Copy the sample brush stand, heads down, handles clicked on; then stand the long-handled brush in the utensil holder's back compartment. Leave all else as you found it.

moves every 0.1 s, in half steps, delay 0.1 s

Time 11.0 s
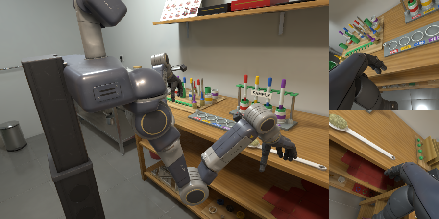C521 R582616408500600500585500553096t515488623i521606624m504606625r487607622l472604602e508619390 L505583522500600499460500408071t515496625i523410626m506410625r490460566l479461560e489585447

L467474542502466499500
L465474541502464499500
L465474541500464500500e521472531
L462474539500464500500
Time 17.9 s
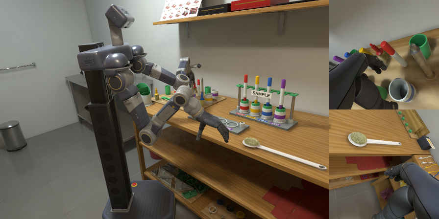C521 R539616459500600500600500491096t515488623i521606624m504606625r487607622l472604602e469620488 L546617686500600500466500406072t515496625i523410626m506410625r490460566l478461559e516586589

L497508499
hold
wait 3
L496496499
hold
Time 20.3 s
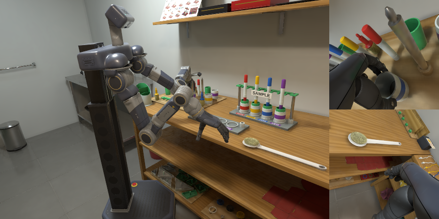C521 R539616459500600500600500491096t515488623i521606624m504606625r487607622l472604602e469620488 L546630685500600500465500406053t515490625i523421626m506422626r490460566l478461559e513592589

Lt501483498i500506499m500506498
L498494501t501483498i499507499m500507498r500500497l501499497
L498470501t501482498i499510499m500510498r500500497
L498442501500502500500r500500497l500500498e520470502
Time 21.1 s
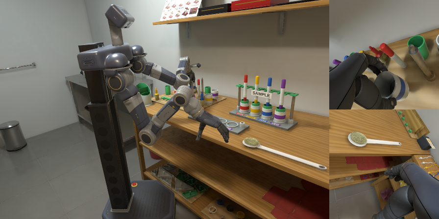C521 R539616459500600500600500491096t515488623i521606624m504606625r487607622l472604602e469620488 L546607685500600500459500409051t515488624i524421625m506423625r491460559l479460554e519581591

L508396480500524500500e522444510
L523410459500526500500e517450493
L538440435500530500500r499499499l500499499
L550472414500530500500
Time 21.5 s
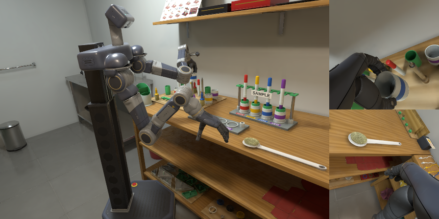C521 R539616459500600500600500491096t515488623i521606624m504606625r487607622l472604602e469620488 L551589677500600500442500419051t515488624i524421625m506423625r490459557l478459552e523571589

L556496406500530500500
L556510406500530500500r500499499l500500499
L552520408498530501500e480512444
L552524406498532501500e478512446
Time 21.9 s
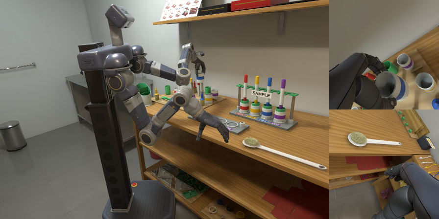C521 R539616458500600500600500491096t515488623i521606624m504606625r487607622l472604602e469620488 L563590656499600500425500434051t515488624i524421625m506423625r490458556l478458551e519573577

L547526405499532498500e475516449
L545526404499530498500
L538524402500530500500
L533526399498530501500
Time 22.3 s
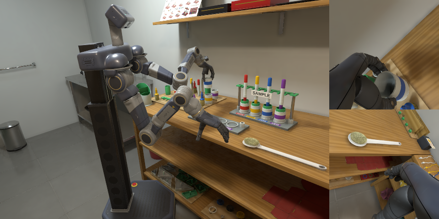C521 R539616458500600500600500491096t515488623i521606624m504606625r487607622l472604602e470620488 L573596635500600501411500454051t515488624i524421625m506423625r490457556l478458551e513578566

L526526397498530501500e465518457
L521526396500530500500e463514457
L514524395499530498500e462516460
L508524394497530499500e459522463
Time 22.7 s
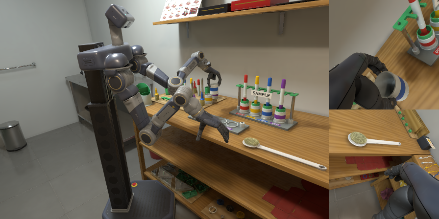C521 R539616458500600500600500491096t515488623i521606624m504606625r487607622l472604602e469620488 L578602611500600501403500475051t515488624i524421625m506423625r490457556l478458551e504582557

L502524396498530501500e458522467
L500524395500530500500e458516467
L495524394500530500500e454516469
L491526394498530501500e455516472
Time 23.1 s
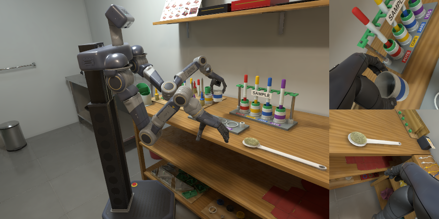C521 R539616458500600500600500491096t515488623i521606624m504606625r487607622l472604602e469620488 L578608588500600501400500498051t515488624i524421625m506423625r490457556l478458551e494586550

L489528394498526501500e455518477
L490530398500520500500e453518479
L491538406499514498500e455520485
L491546419497510499500e459520490
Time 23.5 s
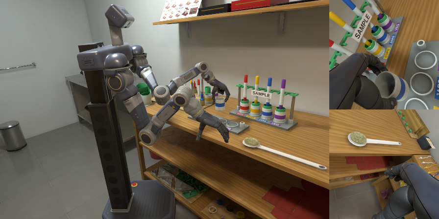C521 R539616458500600500600500491096t515488623i521606624m504606625r487607622l472604602e469620488 L576615565500600501401500514051t515488624i524421625m506423625r490457556l478458551e484590545

L493548446498506501500
L497542472
L497526490
hold
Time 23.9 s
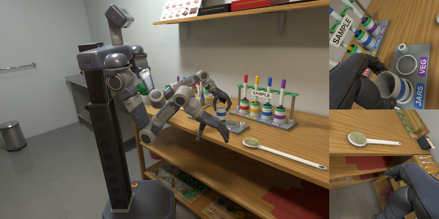C521 R539616458500600500600500491096t515488623i521606624m504606625r487607622l472604602e469619488 L575624557499600500401499517051t515488624i524421625m506423625r490457556l478458551e479594545

hold
L499498503
L499500503
L499506504503502497500
L499514504505502496500
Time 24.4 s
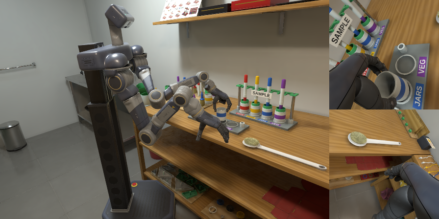C521 R539616458500600500600500491096t515488623i521606624m504606625r487607622l472604602e469619488 L575625557500600501402500517051t515488624i524421625m506423625r490457556l478458551e478595546

L501514502
L499514503
L499512503
L499508503
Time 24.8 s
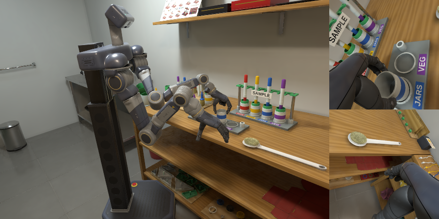C521 R539616458500600500600500491096t515488623i521606624m504606625r487607622l472604602e469619488 L575628557501600502402501518051t515488624i524422625m506423625r490457556l478458551e477596547

L499504503
hold
hold
hold
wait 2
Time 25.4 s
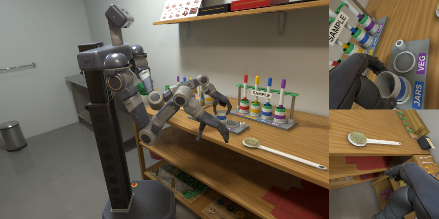C521 R539616458500600500600500491096t515488623i521606624m504606625r487607622l472604602e469619488 L576629557501600502402501518051t515488624i524422625m506423625r490457556l478458551e477597547

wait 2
L497498503t500491499i500505500m500505499
L497496503t500501500i500501500m500501500
Lt500502500i500499500m500499500
Lt500502500i500497500m500497500
L499498503t500502500i500496500m500496500
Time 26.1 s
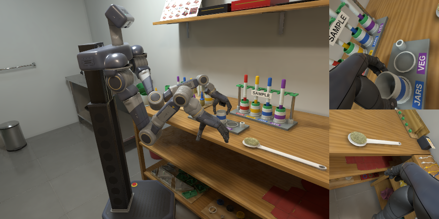C521 R539616458500600500600500491096t515488623i521606624m504606625r487607622l472604602e469619488 L575628557501600502402501518055t515491624i524421625m506422625r490457556l478458551e477597547

L499492503t500506500i500492500m500491500r500501502l500501501
L499474503t500506500i500492500m500490500r500503503l501503503
L498454507t500504500i500494500r500502506l500501504
L498446534500498500500t500501500r500501504l501501503e527474491
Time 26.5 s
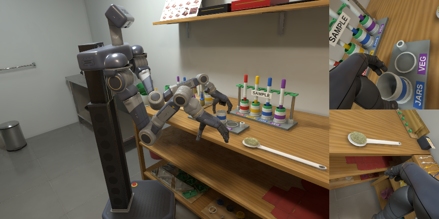C521 R539616458500600500600500491096t515488623i521606624m504606625r487607622l472604602e469619488 L575624558501600502402501518069t515496624i524412626m506411625r490460558l478460553e478595546

L501448567500496500500r500500503l501500505e537474498
L500458590500494500500r500500502e545480511
L501466601500492500500r500500502l500500504e549484520
L500472605500490500500r500500502l500500502e550486526
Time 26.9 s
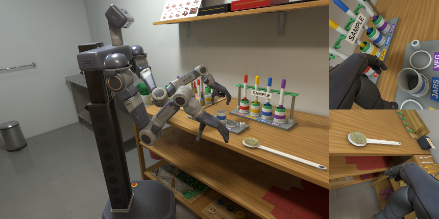C521 R539616458500600500600500491096t515488623i521606624m504606625r487607622l472604602e470620488 L576614573501600502401501514071t515497624i524410626m506410625r490460563l479461558e487590547

L500474603500488500500r500500502e551484528
L500474603500486500500r500500502
L502474602500484500500
L502474602500484500500
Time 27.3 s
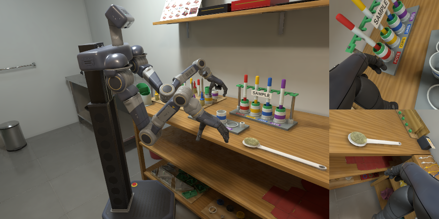C521 R539616458500600500600500491096t515488623i521606624m504606625r487607622l472604602e470620488 L577609595501600502400501504071t515497624i524410626m506410625r490460565l479461560e498587554

L500474603500484500500e551474542
L500474603500482500500e550472545
L499474601500484500500e548476550
L499474601500484500500e548474556
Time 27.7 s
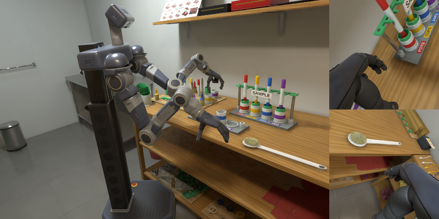C521 R539616458500600500600500491096t515488623i521606624m504606625r487607622l472604602e469620488 L577603618500600502400500492071t515497624i524410626m506410625r490460566l479461560e509582564

L500474603499484498500e544472559
L500474603499484498500e539472563
L499474601500484500500e536470566
L501474601500484500500e533468569
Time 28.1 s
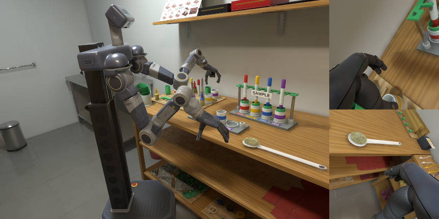C521 R539616458500600500600500491096t515488623i521606624m504606625r487607622l472604602e469619488 L578598640500600501402500480071t515497624i524410626m506410625r490460566l479461560e519575578

L501474601500482500500
L500474603500482500500
L500474603499484498500
L499478601499484498500
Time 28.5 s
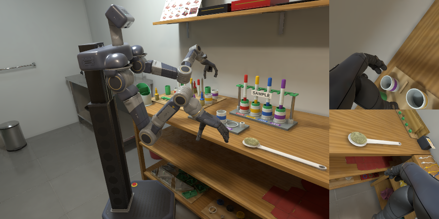C521 R539616459500600500600500491096t515488623i521606624m504606625r487607622l472604602e469620488 L579592663499600501405500467071t515497624i524410626m506410625r490460566l479461560e524568595

L499484601502484499500e506470576
L499498601502484499500e500474578
L500514597499486498500e491488576
L500546580499486498500e488506561
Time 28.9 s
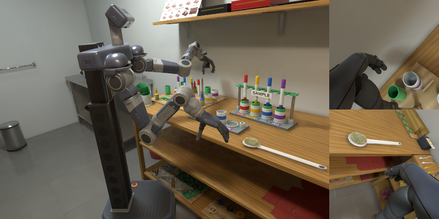C521 R539616459500600500600500491096t515488623i521606624m504606625r487607622l472604602e469620488 L579591685499600500410500456071t515497624i524410626m506410625r490460566l479461560e524563613

L499572557501488497500
L500588525
L499588504502496499500
L497572499
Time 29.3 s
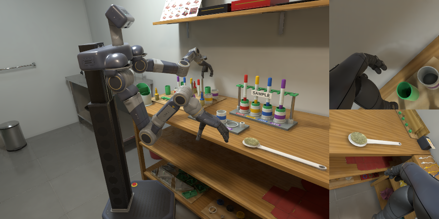C521 R539616459500600500600500491096t515488623i521606624m504606625r487607622l472604602e470620488 L580607696500600500413500451071t515497624i524410626m506410625r490460566l479461560e521570618

L497550497
L497526497
hold
hold
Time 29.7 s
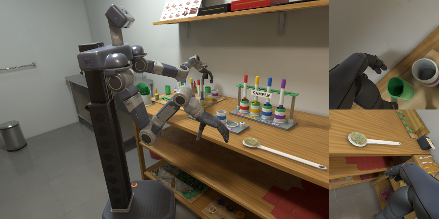C521 R539616459500600500600500491096t515488623i521606624m504606625r487607622l472604602e469620488 L580616696500600501414500450071t515497624i524410626m506410625r490460566l479461560e520574617

hold
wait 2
L497496497
hold
hold
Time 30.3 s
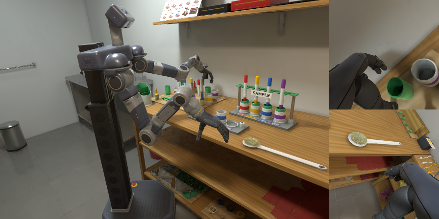C521 R539616459500600500600500491096t515488623i521606624m504606625r487607622l472604602e469620488 L580616695500600501414500450071t515497624i524410626m506410625r490460566l479461560e520574617

hold
L501520497t500499500m500501500
L503542497497498499500t500493500i500503500m500504500r500500499l500500499
L501548497t500498500i500501500m500501500r500500501l501500500
L498538501500500500500t500492500i500504500m500504500r500500499l500500499e497508503
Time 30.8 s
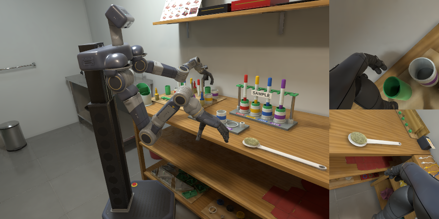C521 R539616459500600500600500491096t515488623i521606624m504606625r487607622l472604602e469620488 L581622695500600499414500449066t515493625i524412625m506412625r490460565l479461559e519577617

L497520499t500501500i500502500m500501500r500500501l500500501
Lt500494500i500503500m500503500r500499500l500500499
Lt500503500i500499500m501500500r500500501l500500501
Li500499500
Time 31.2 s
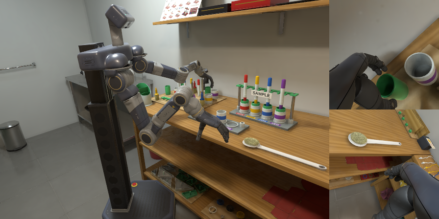C521 R539616459500600500600500491096t515488623i521606624m504606625r487607622l472604602e470620488 L581626695500600500414500449060t515489625i524415625m506414625r490460566l479461559e519577617

Lt500497500i500504500m500504500
Lt500489500i500512500m500512500
Li500512500m500512500
Lt500489500i500511500m500511500
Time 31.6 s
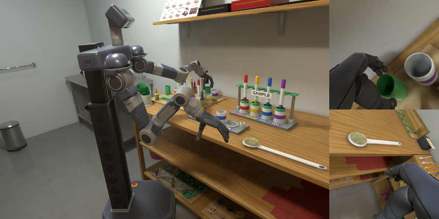C521 R539616459500600500600500491096t515488623i521606624m504606625r487607622l472604602e470620488 L581626695500600500414500449048t515485625i524422626m506422626r490460566l478461560e519577617

Lt500497499i500500499m500500499r500500499l500500499
Lt501490498i499502499m500502498r500500497l500500497
Lt501483497i499505499m499505498l501500497
Li499507499m499507498r500500497
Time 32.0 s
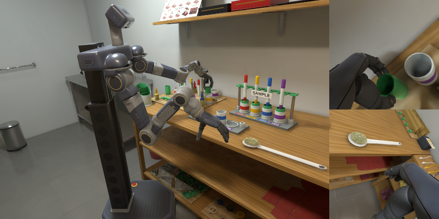C521 R539616459500600500600500491096t515488623i521606624m504606625r487607622l472604602e470620488 L581626695500600500414500449045t515483624i524423625m507423625r490460564l478461558e519577617

L497492499t501484497i499510499m500510498r500500497l501499498
L497470499t501484497i499511499r500500497l501500498
L497442499r500500497l500500498
L499414498500504500500t501483497r500500497l500500498
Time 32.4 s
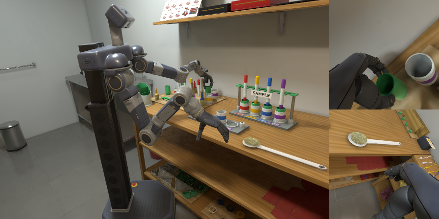C521 R539616459500600500600500491096t515488623i521606624m504606625r487607622l472604602e470620488 L581622695500600500414500449043t515482624i524424626m506424625r490460561l479460555e520575617

L498398494500506500500
L496398476500508500500i499509498r500499498l500499498
L497408451500510500500e516464465
L496430423500514500500e516474440
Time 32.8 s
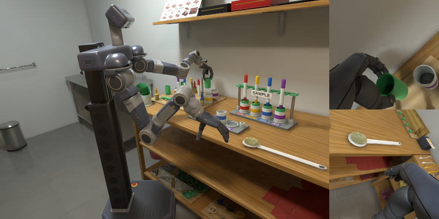C521 R539616459500600500600500491096t515488623i521606624m504606625r487607622l472604602e469620488 L580602692500600500411500453043t515483624i524424625m506424625r490460558l479460553e523567614

L496452403500516500500r499499499l500499498
L495474392500516500500
L494486391498518501500
L494496391499518503500r500499499
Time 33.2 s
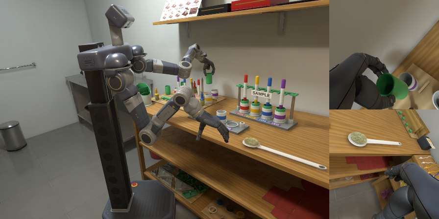C521 R539616459500600500600500491096t515488623i521606624m504606625r487607622l472604602e469620488 L580593671501600500407501464043t515483624i524424625m506424625r490459557l478458551e524568597

L496500390501518502500e487518420
L495504388500516500500e482516420
L493502389498516501500e477518423
L494502391498518501500e473518429
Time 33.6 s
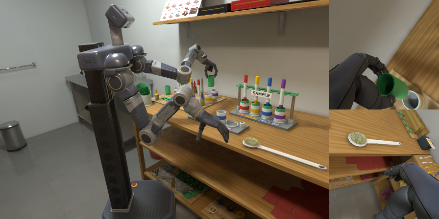C521 R539616459500600500600500491096t515488623i521606624m504606625r487607622l472604602e469620488 L579593646501600500403501476043t515482624i524424625m506424625r490458556l478458551e520572579

L497502392500518500500e470516432
L494502391498516501500e466516435
L494502391498516501500e463516438
L495502392500516500500e461514443
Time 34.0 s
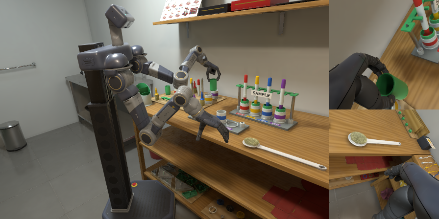C521 R539616458500600500600500491096t515488623i521606624m504606625r487607622l472604602e470620488 L578593622501600500401501489043t515482624i524424625m506424625r490458556l478458551e512576564

L495502392501516502500e457514445
L495502392500518500500e459508450
L497502392498518501500
L495502392498516501500
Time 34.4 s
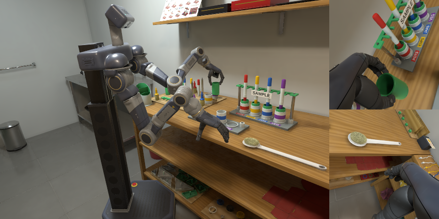C521 R539616458500600500600500491096t515488623i521606624m504606625r487607622l472604602e469620488 L577594598500600500400500502043t515482624i524424625m506424625r490458556l478458551e502579553

L495502392500516500500
L495504392500514500500e455506464
L495508394498512501500e455504466
L495518401498510501500e458510474
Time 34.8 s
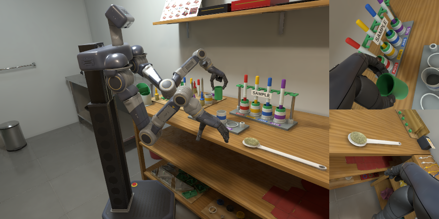C521 R539616458500600500600500491096t515488623i521606624m504606625r487607622l472604602e469619488 L576595574500600500401500513043t515482624i524424625m506424625r490458556l478458551e492581545

L495528411500506500500e460518481
L497536440e468522491
L498536469e479520499
L497524490
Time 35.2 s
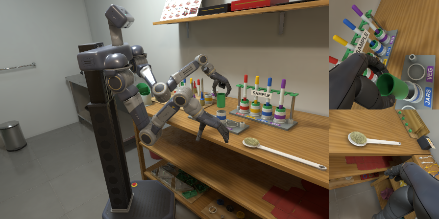C521 R539616458500600500600500491096t515488623i521606624m504606625r487607622l472604602e469620488 L575602557500600500401500517043t515482624i524424625m506424625r490458556l478458551e484585542

hold
L499498503
hold
L499500503
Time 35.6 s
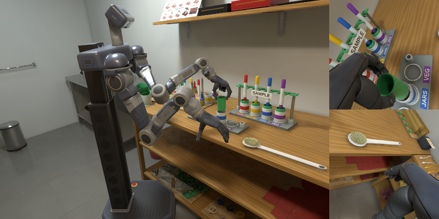C521 R539616458500600500600500491096t515488623i521606624m504606625r487607622l472604602e469620488 L575604556500600500401500517043t515482624i524424625m506424625r490458556l478458551e484586542

L497506505499502498500
L497514509
L498516507497500499500
L497518503
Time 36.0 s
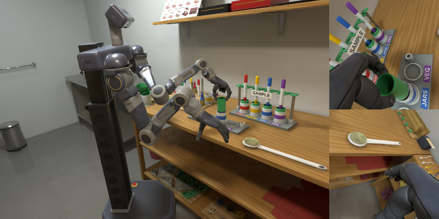C521 R539616458500600500600500491096t515488623i521606624m504606625r487607622l472604602e469620488 L575607557501600499402501517043t515482624i524424625m506424625r490458556l478458551e483588543

L498524501
L498530501
L498538501
L499542503
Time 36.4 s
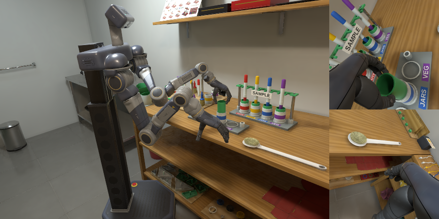C521 R539616458500600500600500491096t515488623i521606624m504606625r487607622l472604602e469620488 L575613557501600499402501517043t515483624i524424625m506424625r490458556l478458551e481591545

L499542503e487516506
L497538503
L496530501
L498522501
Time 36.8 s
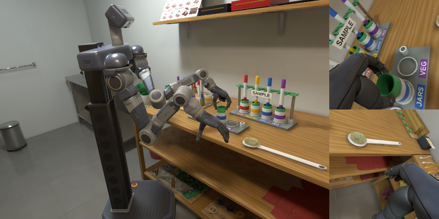C521 R539616458500600500600500491096t515488623i521606624m504606625r487607622l472604602e469620488 L575622557501600499402501517043t515482624i524424625m506424625r490458556l478458551e479595546

L498510501
L499502503
hold
hold
hold
